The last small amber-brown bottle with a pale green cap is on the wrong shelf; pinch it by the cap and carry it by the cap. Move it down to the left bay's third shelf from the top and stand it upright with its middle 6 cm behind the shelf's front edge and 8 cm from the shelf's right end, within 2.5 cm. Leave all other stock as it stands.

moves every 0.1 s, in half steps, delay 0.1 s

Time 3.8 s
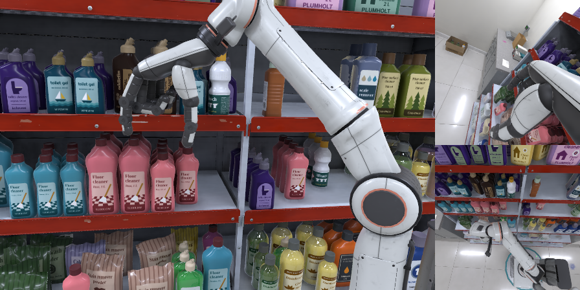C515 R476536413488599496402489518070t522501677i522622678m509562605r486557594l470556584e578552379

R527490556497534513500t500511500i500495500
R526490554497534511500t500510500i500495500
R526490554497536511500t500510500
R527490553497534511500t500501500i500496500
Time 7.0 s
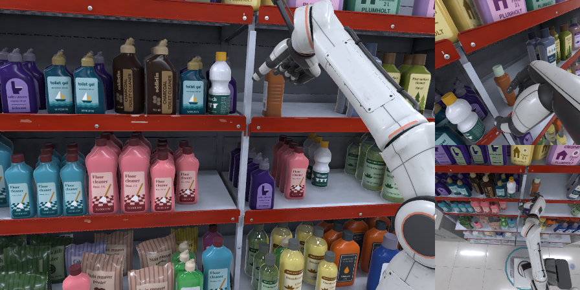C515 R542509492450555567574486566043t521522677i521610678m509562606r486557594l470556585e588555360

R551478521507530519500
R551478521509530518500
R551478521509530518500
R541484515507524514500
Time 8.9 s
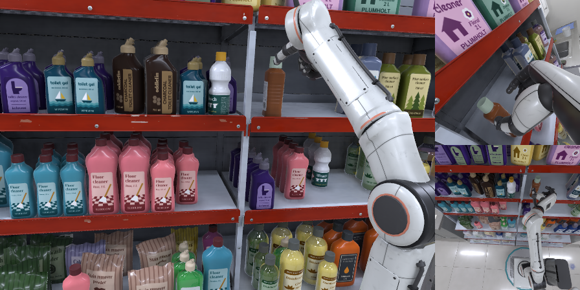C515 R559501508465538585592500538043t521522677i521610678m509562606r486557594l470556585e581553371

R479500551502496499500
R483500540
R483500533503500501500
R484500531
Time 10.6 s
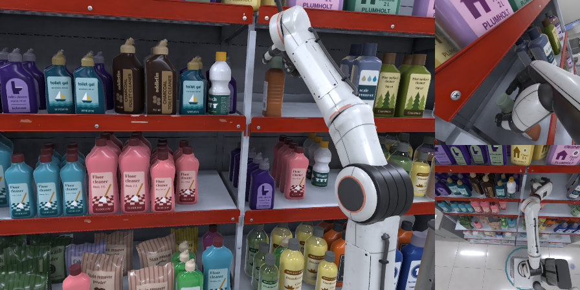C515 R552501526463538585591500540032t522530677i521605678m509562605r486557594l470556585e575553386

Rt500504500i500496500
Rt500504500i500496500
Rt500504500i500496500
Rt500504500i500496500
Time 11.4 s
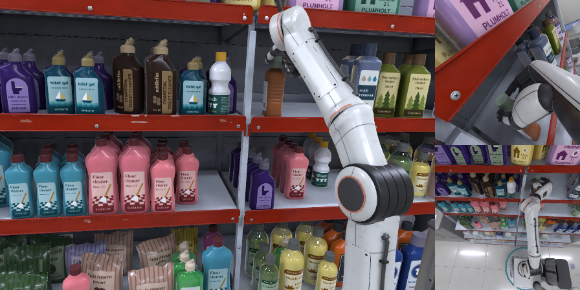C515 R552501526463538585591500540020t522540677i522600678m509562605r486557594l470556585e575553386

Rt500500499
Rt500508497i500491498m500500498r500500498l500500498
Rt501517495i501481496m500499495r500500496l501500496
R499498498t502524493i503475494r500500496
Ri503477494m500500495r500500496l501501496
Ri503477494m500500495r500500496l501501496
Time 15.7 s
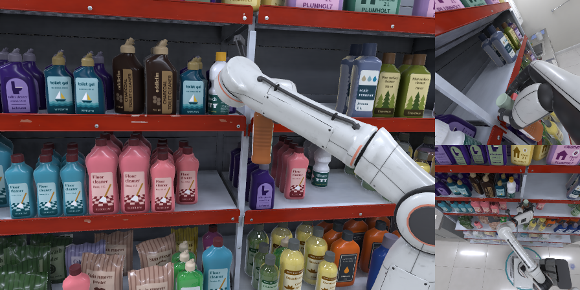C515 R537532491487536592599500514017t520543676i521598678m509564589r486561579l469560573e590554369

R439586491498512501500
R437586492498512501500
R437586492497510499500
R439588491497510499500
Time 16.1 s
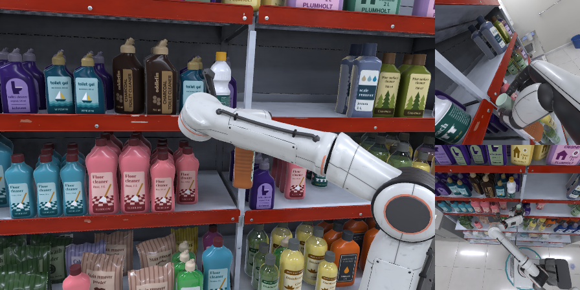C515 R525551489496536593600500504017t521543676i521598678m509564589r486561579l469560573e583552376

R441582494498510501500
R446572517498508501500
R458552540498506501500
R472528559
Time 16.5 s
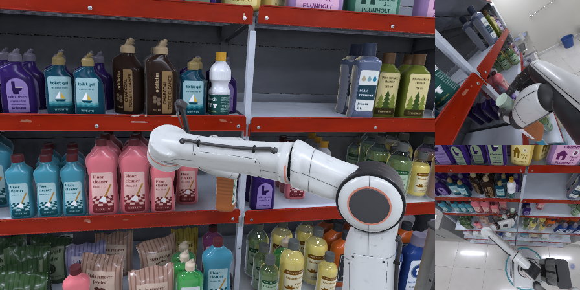C515 R513569489503536593600500497017t521543676i521598678m509564589r486561579l469560573e570553382

R483510567
R490500573
R491500570
R490504564
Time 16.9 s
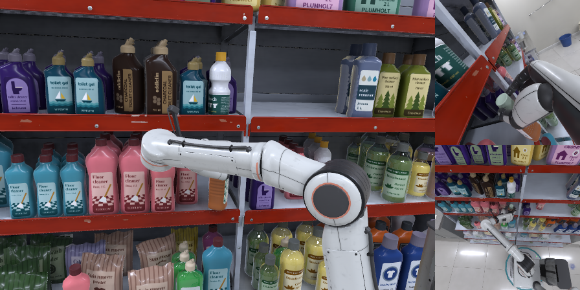C515 R508574504505537593600500495017t521543676i521598678m509564589r486561579l469560573e560555390

R490512555
R496518531
R499520512
R503510501
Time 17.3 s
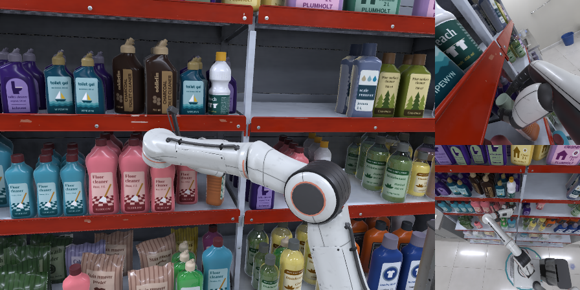C515 R506578515504538593600500495017t521543676i521598678m509564589r486561579l469560573e554557395

hold
hold
R501496497
hold
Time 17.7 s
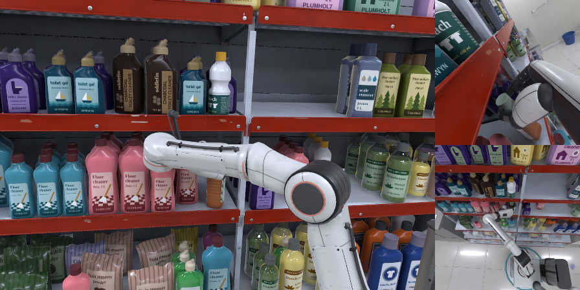C515 R506580516504537593600500496017t521543676i521598678m509564589r486561579l469560573e554557395

hold
hold
R504496498
hold
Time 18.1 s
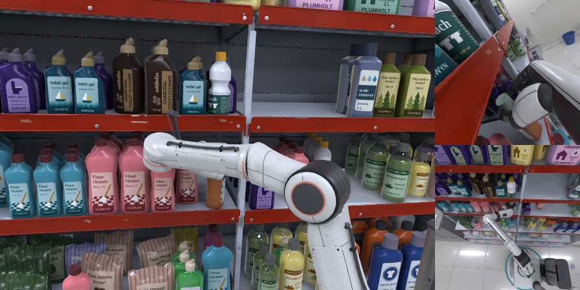C515 R506580516504537593600500496017t521543676i521598678m509564589r486561579l469560573e554557396

hold
hold
hold
R501498497
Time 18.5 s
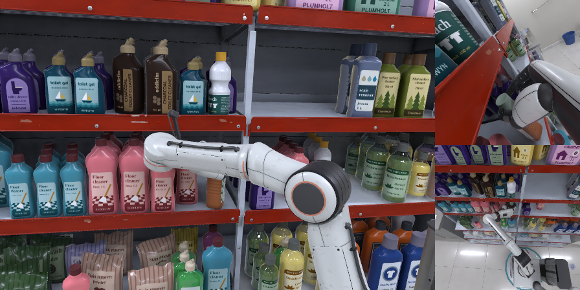C515 R506580516504537593600500496017t521543676i521598678m509564589r486561579l469560573e554557395

R501504497
R501508497
R501496497
hold
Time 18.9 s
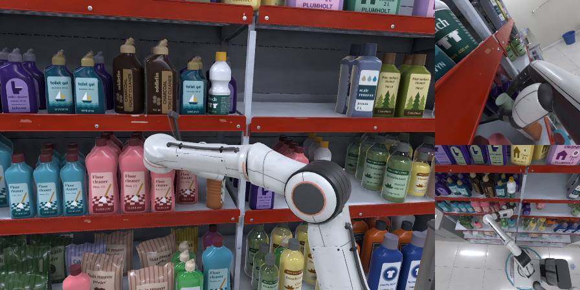C515 R506580516504537593600500496016t521543676i522598678m509564589r486561579l469560573e554557395

R502496499
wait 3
R502498499t504520494i503481495
Rt502508498i501492498
Rt500499500i500501500
hold
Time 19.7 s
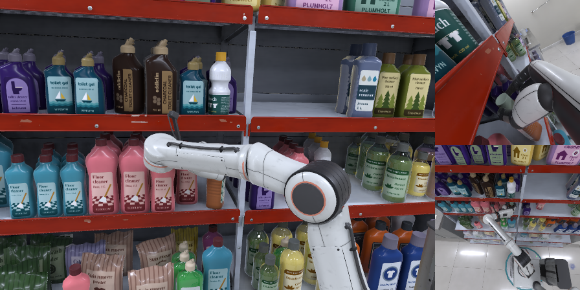C515 R506580516504537593600500496017t521543676i522599678m509564589r486561579l469560573e554557395

Rt500498500i500501500
Rt500498500i500502500
Rt500495500i500504500m500500501r500500501l500500501
Rt500487500i500508500m500499507r500500504l500500504
Rt501488500i500505500m500499508r500499506l501497507
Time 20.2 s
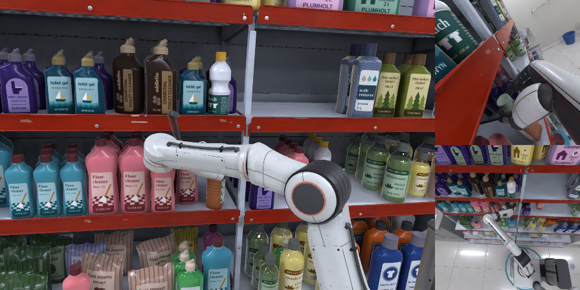C515 R506580516504537593600500496023t521539676i521602678m509564589r486561580l469560573e554557395

Rt501493500i500501500m500500508r500497510l502495506
R501500497i500498500m500500508l501497505
R502498477m500499507r500499503l501498504
R501496454m500498506r500500503
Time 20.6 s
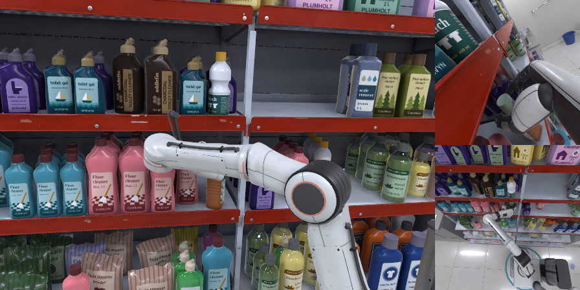C515 R506580516504537593600500496035t521528676i521606678m509563600r486558590l470555580e554557395

R506494434m500500502l501500502
R510496423499500498500m500500501l500501502
R515496416r500499502
R521498415
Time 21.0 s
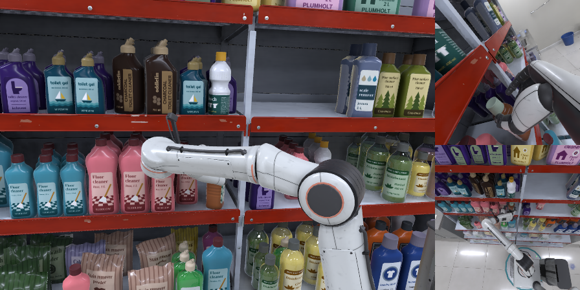C515 R507579503503537593600500496034t522528676i521605678m509562605r486558593l470555584e560555389

R522498428m500500501
R515498447
R508500471
R503500489
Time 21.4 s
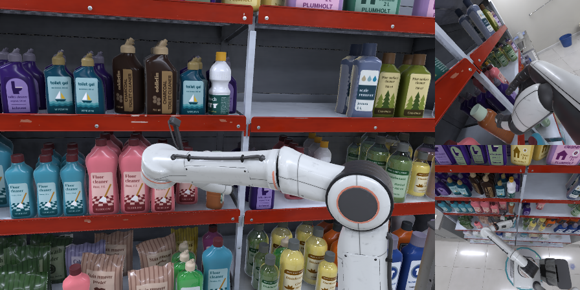C515 R511579487503537593600500497034t522528676i521605678m509562605r486557594l470555585e568553383

R502500499
hold
hold
hold
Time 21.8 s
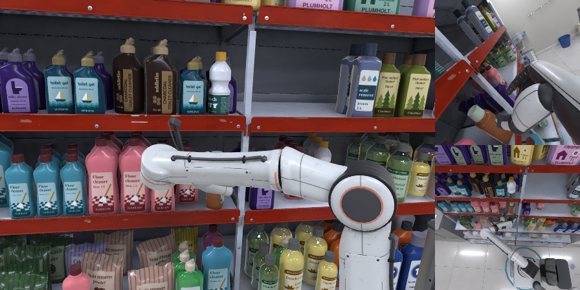C515 R511579486504537593600500496034t522528676i521605678m509562606r486557594l470555585e569553383

hold
R500500500
hold
hold
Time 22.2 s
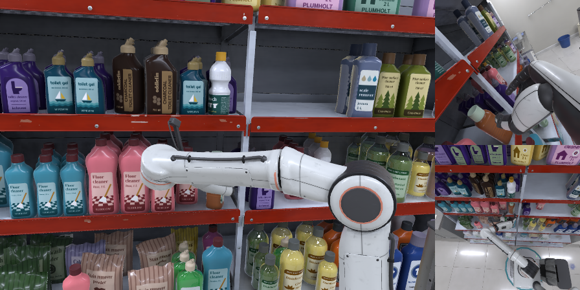C515 R511579486504537593600500496034t522528676i521605678m509562606r486557594l470555585e569553383

hold
hold
hold
hold
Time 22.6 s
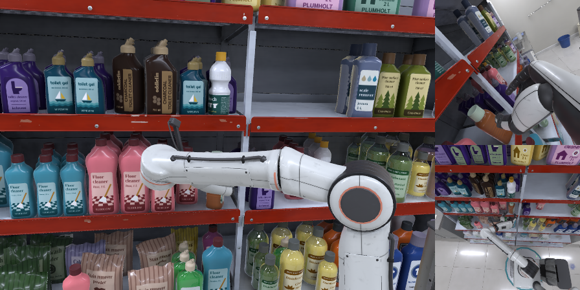C515 R511579486504537593600500496034t522528676i521605678m509562606r486557594l470555585e568553383

done
